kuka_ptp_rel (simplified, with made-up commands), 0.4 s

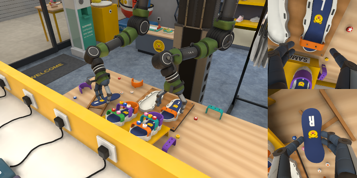R joints 8 9 76 50 -79 82, 563 -185 68, 17 14 -98, -17 -97 -16, 44, tips 0 -31 145, 12 29 147, -12 31 147. L joints -24 -1 93 -34 -107 -62, 434 129 80, 8 -4 -100, -15 99 -6, 97, tips 0 58 145, 12 -56 146, -12 -56 146. Torso joints 815. Base. Camera 1102 438 691, -64 -51 -57, -60 80 -3

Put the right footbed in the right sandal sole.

R: PTP_REL {A1 -2.68, A2 -2.60, A3 4.47, A4 -6.26, A5 -17.70, A6 -29.81}
R: GRIP(28.8)
L: PTP_REL {A1 9.75, A2 -4.76, A3 8.80, A4 16.97, A5 -2.22, A6 27.07}
L: GRIP(96.7)
